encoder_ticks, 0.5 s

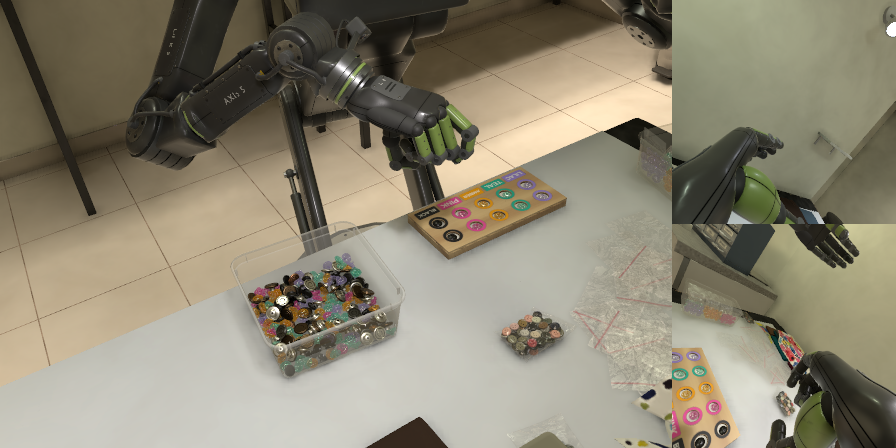R joints 30 33 -31 126 48 -69 6, 442 -55 143, 22 26 -94, 62 71 34, 26, tips 16 18 107, 17 75 107, 7 44 74, -10 40 66, -21 39 60. L joints 39 39 -16 120 46 -44 89, 544 132 390, 38 -92 -11, -91 -35 -22, 96, tips 15 12 123, 21 -106 124, 4 -106 125, -13 -107 122, -28 -104 102. Torso joints 341. Camera 1066 -311 602, -77 15 -62, 26 96 -9
2392,2422,1690,3483,2596,1267,2115,26,16,18,107,17,75,107,7,44,74,-10,40,66,-21,39,60,2487,2487,1869,3410,2576,1544,3057,96,15,12,123,21,-106,124,4,-106,125,-13,-107,122,-28,-104,102,341

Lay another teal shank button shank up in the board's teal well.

done
